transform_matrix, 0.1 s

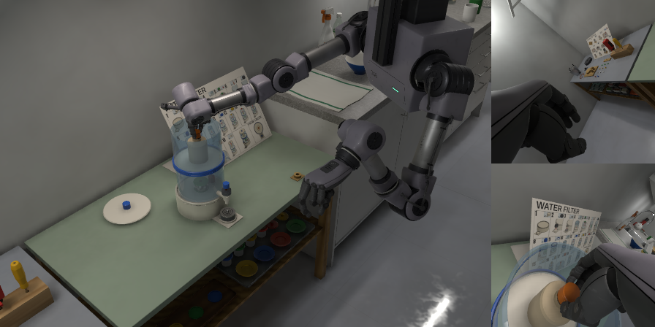R 641 -289 333, 0 0 -100, -51 -86 0, 25, tips 15 27 124, 22 67 125, 5 67 125, -12 43 56, -28 40 51. L 495 360 437, 25 26 -93, -97 -1 -26, 24, tips 15 -27 124, 22 -67 126, 5 -66 125, -11 -40 66, -27 -38 59. Base. Camera 945 1213 1245, -25 -78 -57, -94 33 -3
right matrix: 0.859 -0.512 -0.001 0.641 -0.512 -0.859 -0.002 -0.289 0.000 0.002 -1.000 0.333; gripper: 0.025; thumb: 0.015 0.027 0.124; index: 0.022 0.067 0.125; middle: 0.005 0.067 0.125; ring: -0.012 0.043 0.056; little: -0.028 0.040 0.051
left matrix: 0.075 -0.965 0.251 0.495 -0.966 -0.008 0.259 0.360 -0.248 -0.262 -0.933 0.437; gripper: 0.024; thumb: 0.015 -0.027 0.124; index: 0.022 -0.067 0.126; middle: 0.005 -0.066 0.125; ring: -0.011 -0.040 0.066; little: -0.027 -0.038 0.059
base: 0.000 0.000 0.000

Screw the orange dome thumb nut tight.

right matrix: 0.866 -0.500 -0.001 0.641 -0.500 -0.866 -0.001 -0.289 -0.001 0.001 -1.000 0.333; gripper: 0.010; thumb: 0.016 0.033 0.123; index: 0.022 0.065 0.124; middle: 0.005 0.065 0.124; ring: -0.012 0.044 0.056
left matrix: 0.075 -0.965 0.250 0.495 -0.966 -0.008 0.259 0.360 -0.248 -0.261 -0.933 0.437; gripper: 0.025; ring: -0.011 -0.041 0.066
